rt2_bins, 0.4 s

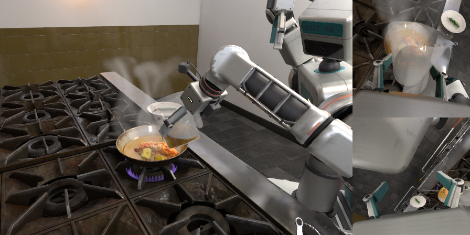R 339 54 327, 0 0 -100, 0 100 0, 144. L 608 409 129, 49 -32 -81, -55 -84 0, 109. Camera 459 1070 465, 21 -89 -41, -97 -24 3

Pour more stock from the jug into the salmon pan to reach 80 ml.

0 128 128 128 128 128 128 0 138 128 123 144 152 131 80
